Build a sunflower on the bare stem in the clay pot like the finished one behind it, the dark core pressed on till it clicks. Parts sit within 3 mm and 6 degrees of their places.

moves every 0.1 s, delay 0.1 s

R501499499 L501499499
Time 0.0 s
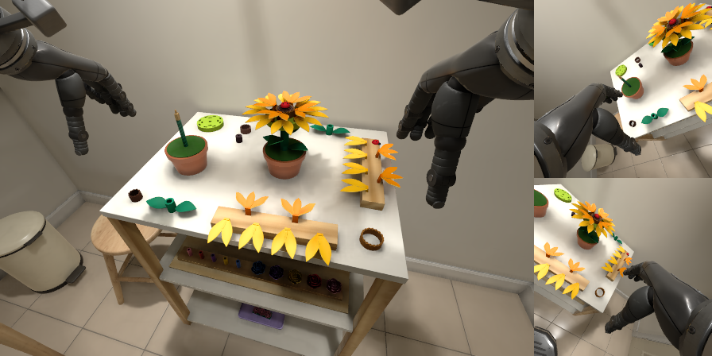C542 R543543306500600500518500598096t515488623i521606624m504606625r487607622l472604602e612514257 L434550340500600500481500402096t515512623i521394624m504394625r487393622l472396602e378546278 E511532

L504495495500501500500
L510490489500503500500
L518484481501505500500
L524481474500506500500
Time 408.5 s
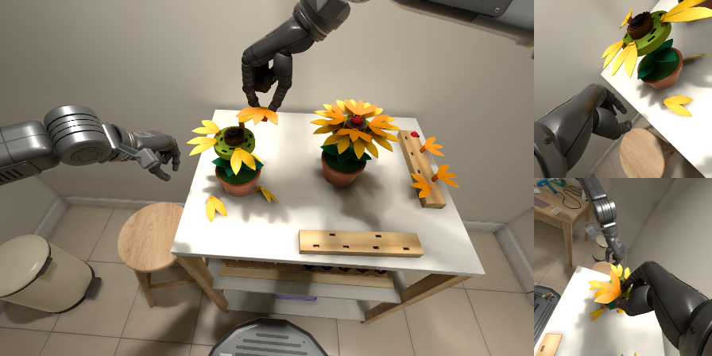C553 R503566342493598481405499531001t515535624i516559625m506544572r490540564l479539558e591524298 L445613343500600500459500409007t515469624i515438625m507456574r490460566l478461559e372554273 E505549

R556486499499515500500e540497471
R558490502499515501500e538500470
R558493503499516501500e535501469
R558496505499516500500e531505471
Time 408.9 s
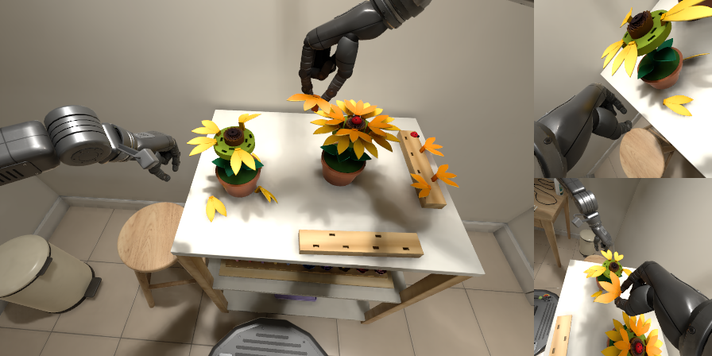C553 R525561342488598482414499551001t515535624i516559625m506544572r490540564l479539558e608522286 L444613343500600500459500409007t515469624i515438625m507456574r490460566l478461559e372554273 E505549

R557499507499515500500e527507473
R557502509499515501500e524507474
R556505510500516501500
R555508512500516500500
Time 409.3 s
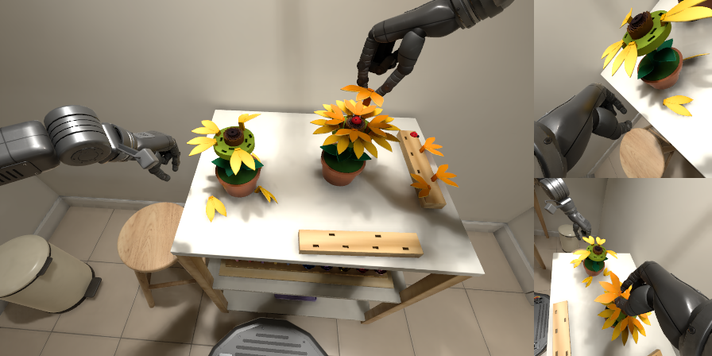C553 R548560345483597484428499569001t515535624i516559625m506544572r490540564l479539558e620525275 L444613343500600500459500409007t515469624i515438625m507456574r490460566l478461559e372554273 E505549

R555511513499516500500
R553515515499515501500e511510487
R551518516500515501500e509509489
R550521518500516500500e508511490
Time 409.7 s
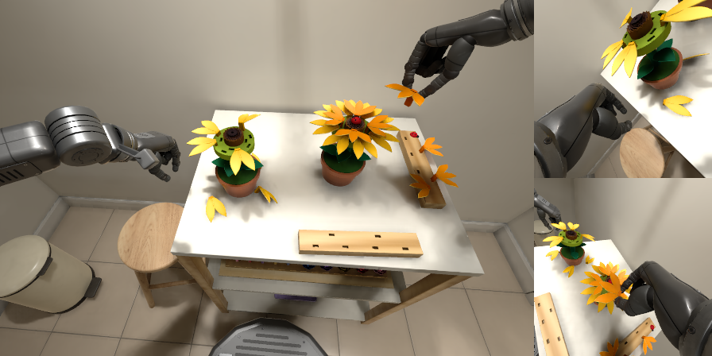C553 R570565350478597487445499583001t515535624i516559625m506544572r490540564l479539558e626529267 L444613343500600500459500409007t515469624i515438625m507456574r490460566l478461559e372554273 E505549

R548524518500516500500e506511494
R544529518500516501500e504510498
R540533519500516501500
R536538519500516501500
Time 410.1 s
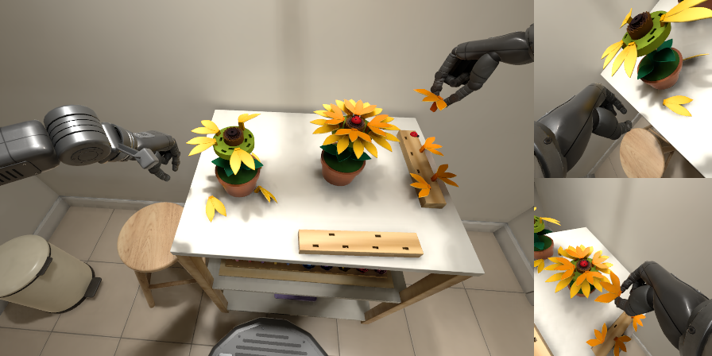C553 R590575358475596492465499594001t515535624i516559625m506544572r490540564l479539558e629533264 L444613343500600500459500409007t515469624i515438625m507456574r490460566l478461559e372554273 E505549

R532541519500516500500
R526544518500516500500
R521547517501515501500
R515549515501513501500e495513512
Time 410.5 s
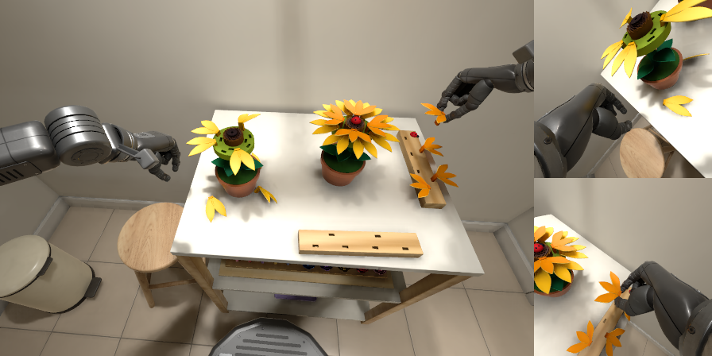C553 R603592366472596497487499599001t515535624i516559625m506544572r490540564l479539558e629540267 L444613343500600500459500409007t515469624i515438625m507456574r490460566l478461559e372554273 E505549

R510548513501511500500e494514512
R505541510501508500500e494515513
R502535507500505500500e494515511
R500526505500503500500
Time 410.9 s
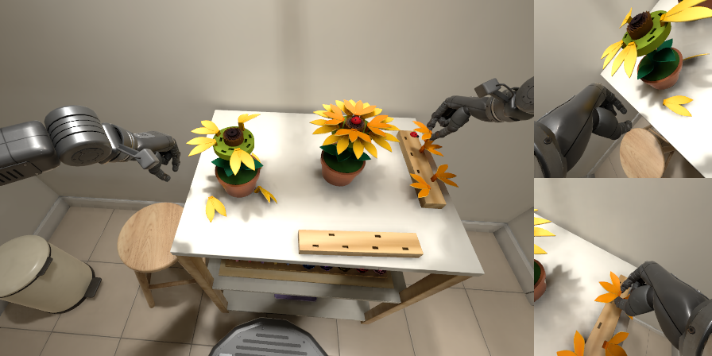C553 R608611372471596502502498600001t515535624i516559625m506544572r490540564l479539558e626546272 L444613343500600500459500409007t515469624i515438625m507456574r490460566l478461559e372554273 E505549

R498520503500502500500
R498515502501502500500
R499512501
R499508500
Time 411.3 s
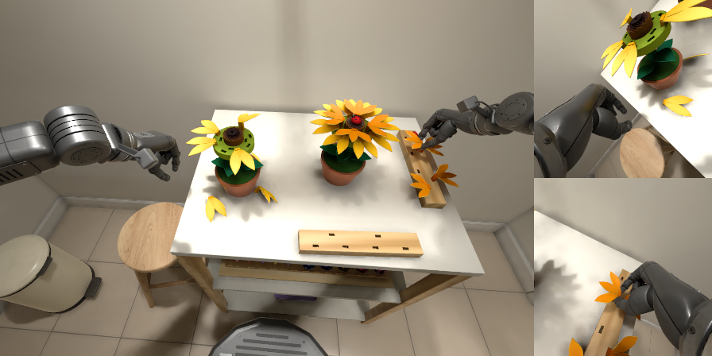C553 R608621374471596503506499600001t515535624i516559625m506544572r490540564l479539558e625550274 L444613343500600500459500409007t515469624i515438625m507456574r490460566l478461559e372554273 E505549

hold
hold
hold
hold
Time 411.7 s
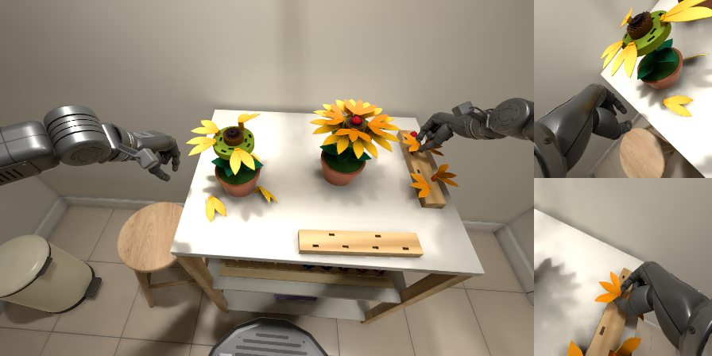C553 R608623374471596504506498600001t515535624i516559625m506544572r490540564l479539558e624551275 L444613343500600500459500409007t515469624i515438625m507456574r490460566l478461559e372554273 E505549

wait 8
R499498499
hold
hold
hold
R497501500499500497500
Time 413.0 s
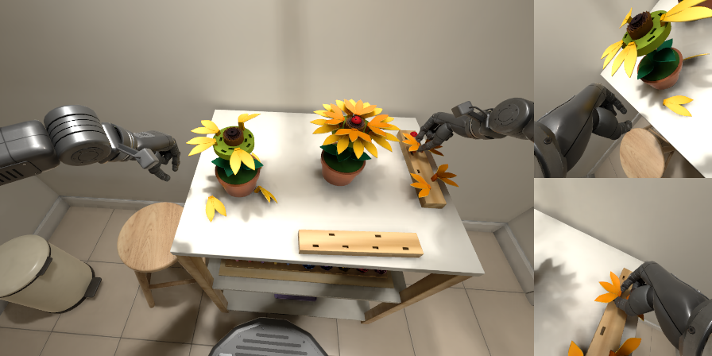C553 R607623374471596503506498600001t515535624i516559625m506544572r490540564l479539558e624551275 L444613343500600500459500409007t515469624i515438625m507456574r490460566l478461559e372554273 E505549

R496502500499500494500
R496502500
R499501499500500498500
R500501499
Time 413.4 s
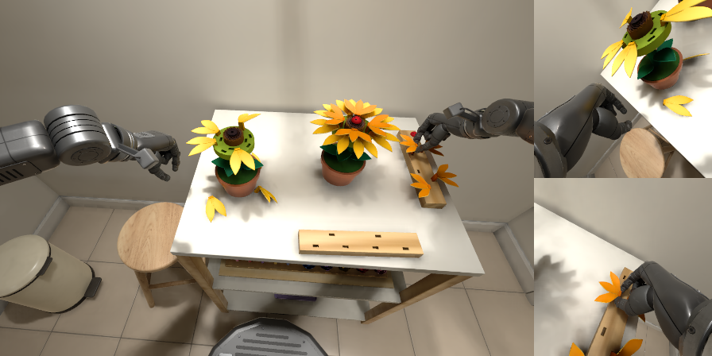C553 R606624375476597503506499600001t515535624i516559625m506544572r490540564l479539558e623549276 L444613343500600500459500409007t515469624i515438625m507456574r490460566l478461559e372554273 E505549

R500501499
R500502499
R500502499
R500502499
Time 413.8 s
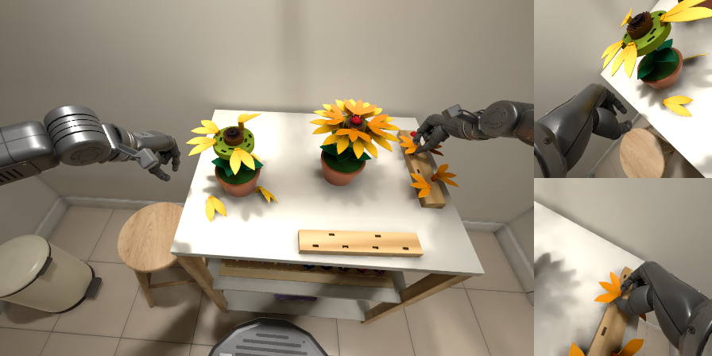C553 R607625374476597502506499600001t515535624i516559625m506544572r490540564l479539558e623550277 L444613343500600500459500409007t515469624i515438625m507456574r490460566l478461559e372554273 E505549

R500501499
hold
R500499500
Rt500501500i500499500
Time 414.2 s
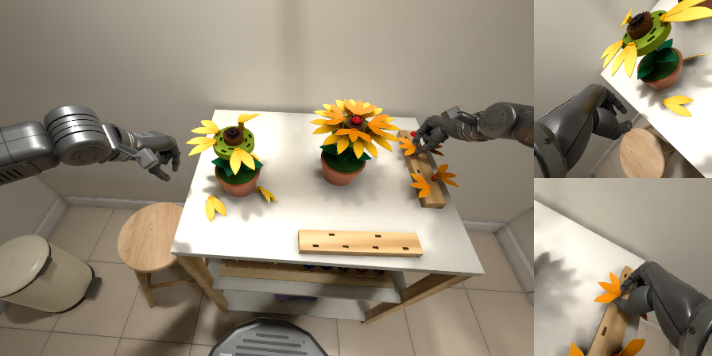C553 R607626374476597502506499600001t515535624i516559625m506544572r490540564l479539558e623550277 L444613343500600500459500409007t515469624i515438625m507456574r490460566l478461559e372554273 E505549

Rt500499500i500501500
R500499499t500498500i500502500
Rt500498500i500502500
R501498498t500497500i499503500
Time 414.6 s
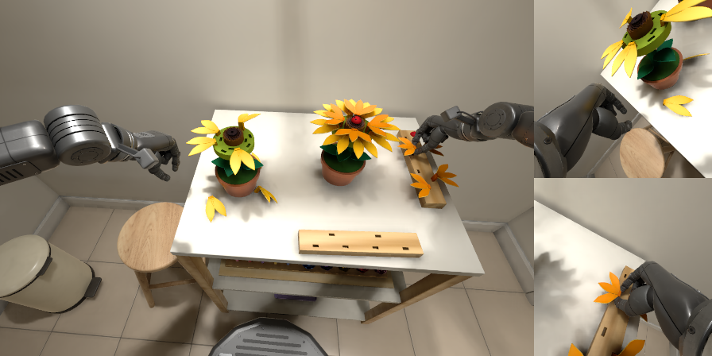C553 R607626375476597502506499600003t515534624i516560625m506544572r490540564l479539558e623551277 L444613343500600500459500409007t515469624i515438625m507456574r490460566l478461559e372554273 E505549

R501497499t500497500i499503500m500500501r500500501l500500501
R501496499t500497500
R501494499i500502500m500500502r500500502
R501491499l500500501
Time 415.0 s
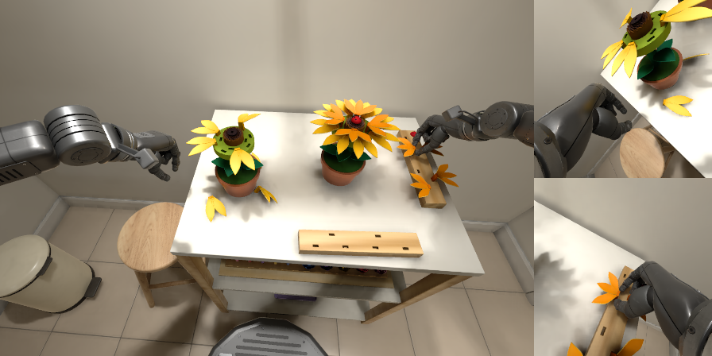C553 R607626375476597503506499600008t515530624i515563625m506544573r491540565l479539559e623551277 L444613343500600500459500409007t515469624i515438625m507456574r490460566l478461559e372554273 E505549

R500489499
R500487499
R500486499e500490500
R500489499e500492500
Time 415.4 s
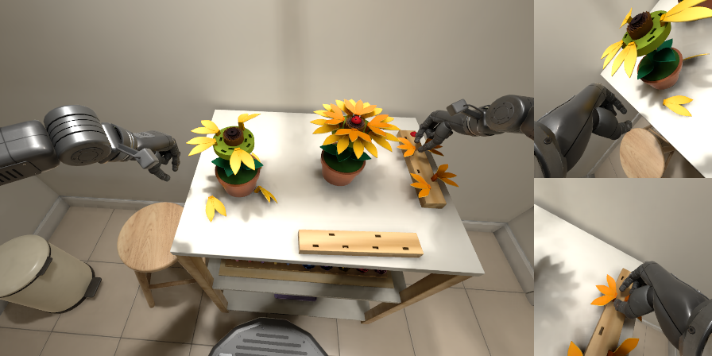C553 R607621375476597503506499600009t515530624i515563625m506544574r491540566l479539559e624549276 L444613343500600500459500409007t515469624i515438625m507456574r490460566l478461559e372554273 E505549

hold
hold
hold
hold
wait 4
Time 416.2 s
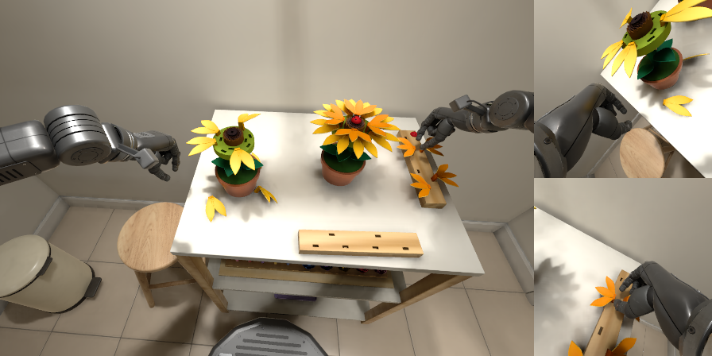C553 R607620374476597502506499600009t515530624i515563625m506544574r491540566l479539559e624547276 L444613343500600500459500409007t515469624i515438625m507456574r490460566l478461559e372554273 E505549

R499489496500498498500
R499479493500497496500
R500473491500497495500
R499474490499497495500
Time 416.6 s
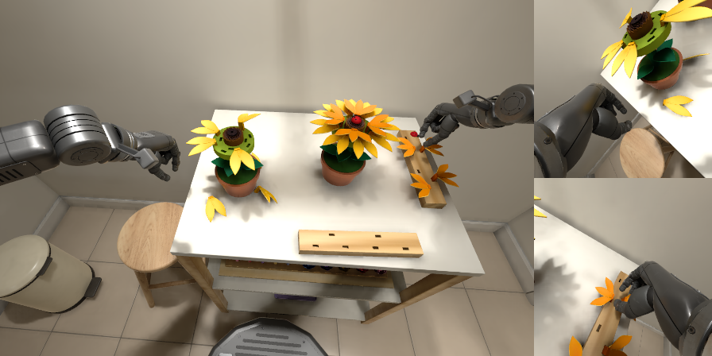C553 R607615373480598502503499600009t515530624i515563625m506544574r491540566l479539559e624544274 L444613343500600500459500409007t515469624i515438625m507456574r490460566l478461559e372554273 E505549

R499474491499496496500
R499476492499496496500
R500484494
R499493497
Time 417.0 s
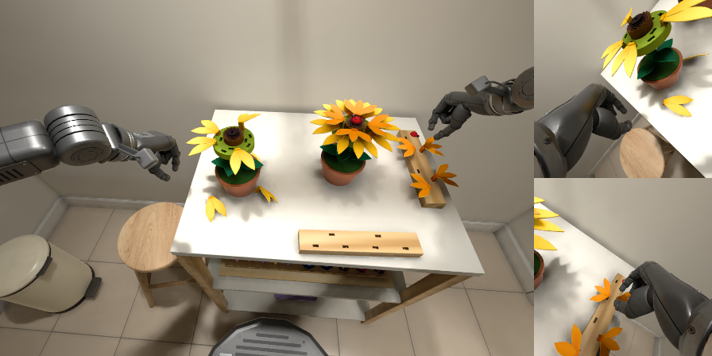C553 R607605370486599500498500600009t515530624i515563625m506544574r491540566l479539559e626539271 L444613343500600500459500409007t515469624i515438625m507456574r490460566l478461559e372554273 E505549

hold
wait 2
Ri500501500
Rt515505500i500508501m500499504r500500501
Rt538522492i500539498m498509530r499500517l500499506
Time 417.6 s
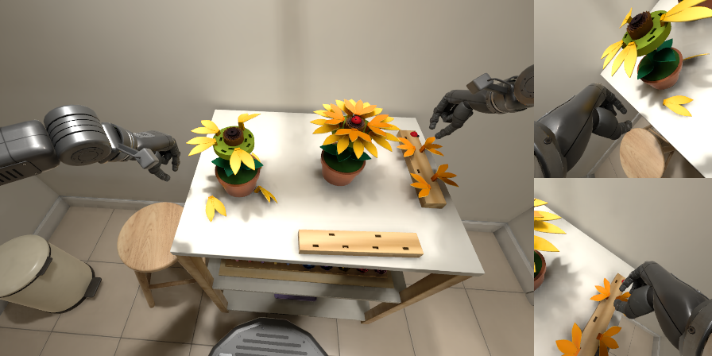C553 R607605369486599500498500600009t515530624i515564625m506544574r491540566l479539559e626539270 L444613343500600500459500409007t515469624i515438625m507456574r490460566l478461559e372554273 E505549

Rt548541477i503561486m496551551r496527548l496507530
Rt535553462i507561476m497595532r493579546l486542544
Rt503555456i508537479m500593499r493598515l479576523
Rt490537470i508516488m502555481r496576483l484569499
